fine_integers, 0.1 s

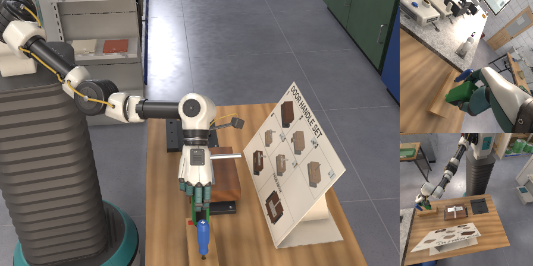R 424 -716 194, -7 0 -100, -18 -98 1, 36, tips 14 19 124, 23 70 125, 6 71 125, -10 43 56, -22 42 51. Base. Camera 240 -1517 1010, 18 78 -60, 97 -24 -1
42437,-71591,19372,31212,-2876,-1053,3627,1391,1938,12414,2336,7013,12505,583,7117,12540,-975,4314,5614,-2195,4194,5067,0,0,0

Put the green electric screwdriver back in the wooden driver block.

42483,-71606,19333,31217,-2877,-1050,2211,1391,2738,12314,2336,6713,12405,583,6717,12440,-997,4234,5595,-2129,4117,5134,19,-25,1
